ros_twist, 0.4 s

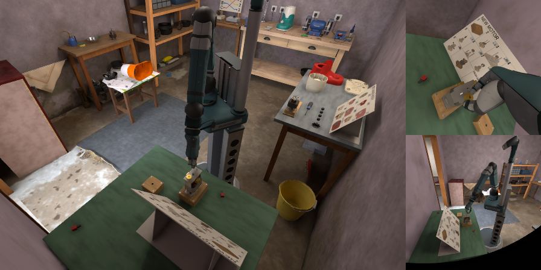R 281 362 186, -3 -7 -100, 53 84 -7, 9, tips 16 30 124, 16 62 126, 6 45 63. Base. Camera 508 912 883, -33 -67 -67, -91 42 2

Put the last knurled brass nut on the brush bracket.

twist: {linear: {x: -0.015, y: 0.027, z: 0.000}, angular: {x: 0.02, y: -0.31, z: 0.45}}
gripper: {position: 0.000}
thumb: {thumb_x: 0.000, thumb_y: 0.000, thumb_z: 0.000}
index: {index_x: 0.000, index_y: 0.000, index_z: 0.000}
middle: {middle_x: 0.000, middle_y: 0.000, middle_z: 0.000}
cmd_vel: {linear: {x: 0.000, y: 0.000}, angular: {z: 0.000}}
